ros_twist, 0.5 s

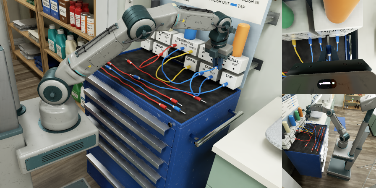R 733 -203 128, 34 5 -94, 12 -99 0, 14. Base. Camera -207 -839 588, 54 67 -51, 81 -58 8

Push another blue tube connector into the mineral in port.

twist: {linear: {x: 0.031, y: 0.003, z: -0.007}, angular: {x: 0.00, y: 0.00, z: 0.00}}
gripper: {position: 0.000}
cmd_vel: {linear: {x: 0.000, y: 0.000}, angular: {z: 0.000}}
